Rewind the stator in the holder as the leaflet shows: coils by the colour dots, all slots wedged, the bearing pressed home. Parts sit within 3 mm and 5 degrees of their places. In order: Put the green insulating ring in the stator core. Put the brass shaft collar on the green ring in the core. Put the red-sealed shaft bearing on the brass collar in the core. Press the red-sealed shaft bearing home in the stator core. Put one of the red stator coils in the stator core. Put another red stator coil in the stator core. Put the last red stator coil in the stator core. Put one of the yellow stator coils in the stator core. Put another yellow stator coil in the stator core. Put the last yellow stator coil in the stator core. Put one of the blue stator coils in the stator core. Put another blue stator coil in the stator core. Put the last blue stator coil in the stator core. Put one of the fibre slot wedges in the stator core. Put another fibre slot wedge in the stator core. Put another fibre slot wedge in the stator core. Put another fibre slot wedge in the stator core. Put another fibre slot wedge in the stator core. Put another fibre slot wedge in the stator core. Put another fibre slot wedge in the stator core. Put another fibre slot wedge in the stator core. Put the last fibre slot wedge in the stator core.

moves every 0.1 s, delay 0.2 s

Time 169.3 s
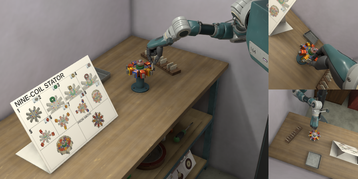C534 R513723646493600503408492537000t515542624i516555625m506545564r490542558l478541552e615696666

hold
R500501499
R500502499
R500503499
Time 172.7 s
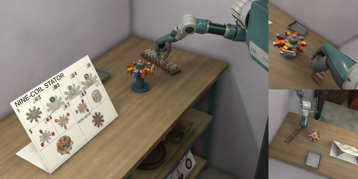C534 R526731670488599491421496561004t515534624i516560626m507544572r490540566l478540558e634697657

R520522537494514503500
R518522532495512503500
R512521521497508503500
R506518510499504502500
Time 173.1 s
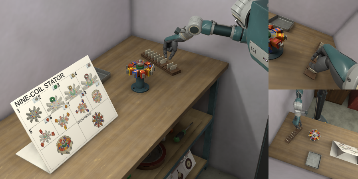C534 R535739687481597484435500576003t515534624i516560626m507544574r490540566l479539559e641698651

R501511502
hold
hold
hold
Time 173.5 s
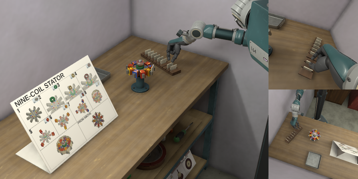C534 R539747693476596482441500580003t515534624i516560626m507543574r490540566l479539560e642700648

hold
hold
R499499499
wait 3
R499506498
R500512498t500503500i500497500
R500514498t500505500i501494500
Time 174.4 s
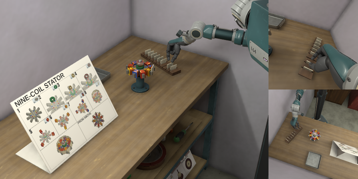C534 R539747693476596483441500580003t515534624i516560626m507543574r490540566l479539560e642700648

R500511499500500499500t500505500i501494500
R499506499t500505500i501494500
R499501499500500500500t500504500i501495500
Rt500502499
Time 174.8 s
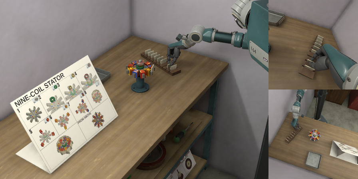C534 R539752692477596482441501580000t515538624i516555626m507543574r490540566l479539560e641702647

R500500499t501506497i501493497m500500498r500500498l500500498
Rt501507497i501492497m500500497r500500497l500500497
Rt501508497i501492497m500500497r500500497
Rm500500497r500500497l501501497
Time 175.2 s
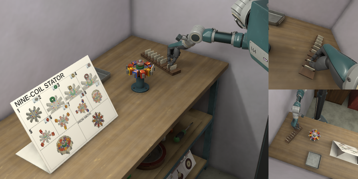C534 R539752693477596482441501580000t515539624i517553626m507543573r490540565l479539558e641702647

Rm500500497r500500497
R500498498m500500497r500500497l501501498
R499489498m500500497r500500497l500500498
R498479496
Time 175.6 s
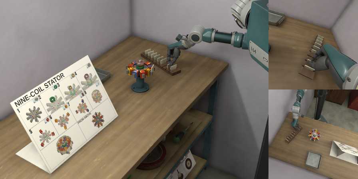C534 R539752692477596482441501580000t515539624i517553626m507544569r490540561l479540555e641702647

R494468489500501500500m500500497r500501498l500501498
R490461480500502500500
R486456474501503500500
R484455470501503500500t501507498m500501499r500501499
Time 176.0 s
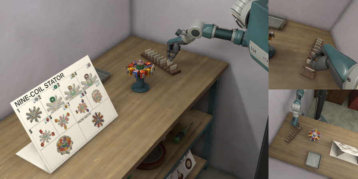C534 R537742690477596483442501581000t515540624i517553626m507544565r490541559l479541553e641701648

R482458467501503501500
R480462464500503501500e477503513
R478469459500503500500
R476476455501502500500
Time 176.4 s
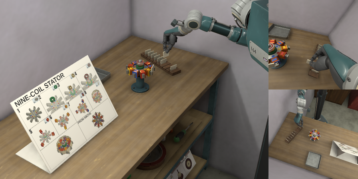C534 R530724678475596485446499584000t515540624i517553626m507544564r490542558l479541552e636702650

R475485452501502500500
R474493450500503500500
R473498450500503500500
R474501451501503500500e454509499
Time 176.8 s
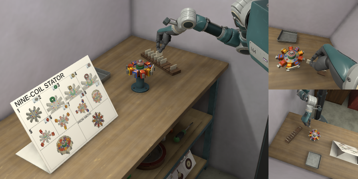C534 R520716659474596487449497586000t515540624i517553626m507545564r490542558l479541552e623705654

R477506455501502500500e459508496
R481512462500502500500e469508491
R488517477e487507491
R496519492500501500500e503504494
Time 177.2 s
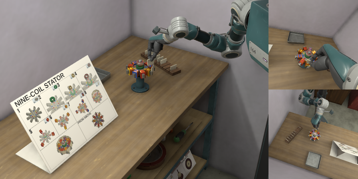C534 R509717640473596490453496588000t515540624i517553626m507545564r490542558l479541552e604709654

R501514500
R502505500
hold
hold
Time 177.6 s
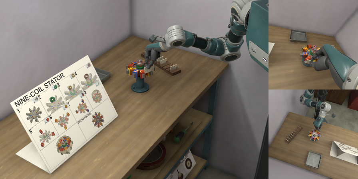C534 R507723637473596490454496589000t515540624i517553626m507545564r490542558l479541552e601711651

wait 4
R501499500500501501500
R501500501501503501500
R500500501501504501500
R499501500
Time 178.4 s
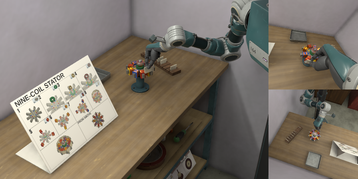C534 R507723637472596490455496589000t515540624i517553626m507545564r490542558l479541552e602712651

R500501500
R501501500
R501501500
R500501500
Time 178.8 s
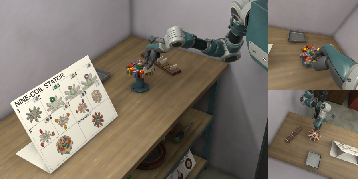C534 R506724638471595492458495591000t515540624i517553626m507545564r490542558l479541552e601712650

R500502499
R501503499
R501504499
R501505500
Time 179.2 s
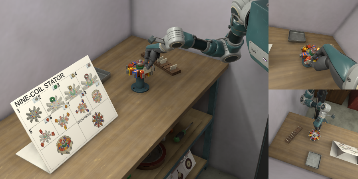C534 R506725638471595492458495591000t515540624i517553626m507545564r490542558l479541552e602712650

R502506500
R502507500
R501499499
R500497499
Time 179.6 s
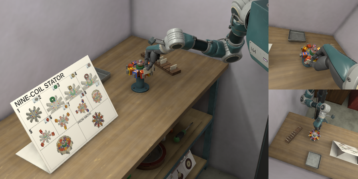C534 R506726638471595492458495590000t515540624i517553626m507545564r490542558l479541552e603712650

hold
hold
hold
hold
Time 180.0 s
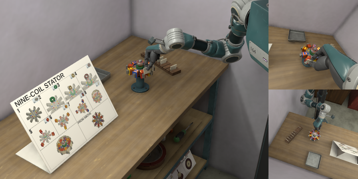C534 R506726638471595492458495591000t515540624i517553626m507545564r490542558l479541552e602713649

R501497499
R501495499
R502495499502500500500
R503497499503499500500
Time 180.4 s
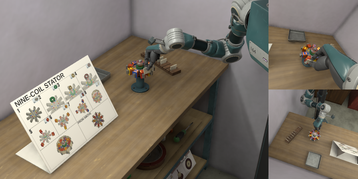C534 R506726638471595492458495591000t515540624i517553626m507545564r490542558l479541552e602713649

hold
hold
R500499499501500501500
hold
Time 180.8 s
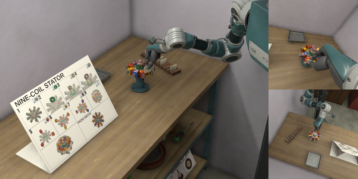C534 R507724638472596494457493590000t515540624i517553626m507545564r490542558l479541552e602712650

R501500499500500500500
hold
hold
hold
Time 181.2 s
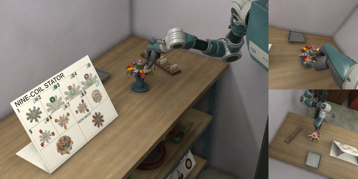C534 R507724638471596495457492590000t515540624i517553626m507545564r490542558l479541552e602712650

hold
R500501499
hold
R501501500
R501501500
R501502500
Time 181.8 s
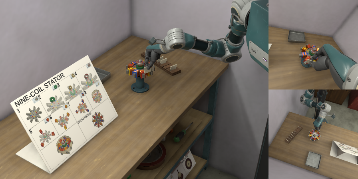C534 R507725638471596494457492590000t515540624i517553626m507545564r490542558l479541552e602712650

R501503499
R501504499
R501504499
R501505499
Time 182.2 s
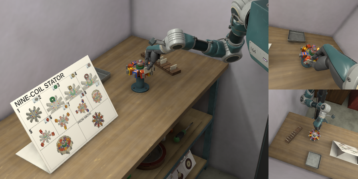C534 R507726638471596494457492590000t515540624i517553626m507545564r490542558l479541552e603712650

R501505499
R501505499
R501504499
R501504499
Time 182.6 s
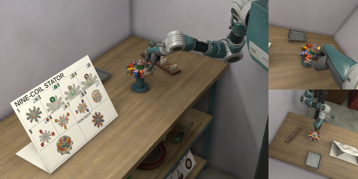C534 R507728638471596494457492590000t515540624i517553626m507545564r490542558l479541552e604713649

hold
R501501499
hold
hold
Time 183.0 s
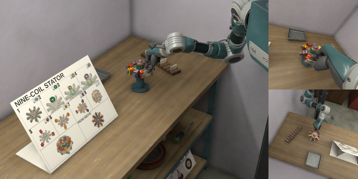C534 R507730638471596495457492590000t515540624i517553626m507545564r490542558l479541552e605713649

hold
Rt501503499i501496498
R501499499t500499500i500499500
R501498499i500501500
R501497499t500499500i500501500
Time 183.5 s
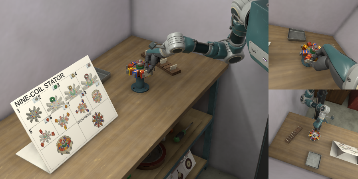C534 R507730638471596494457492590000t515539624i517553626m507545564r490542558l479541552e605713649

R501496499t500498500i500502500
R501493499t500497500i499503500
R501489499t500495500i499506500m500500502r500500502l500499502e495497505
R501486501t500497500m500501504l500499504
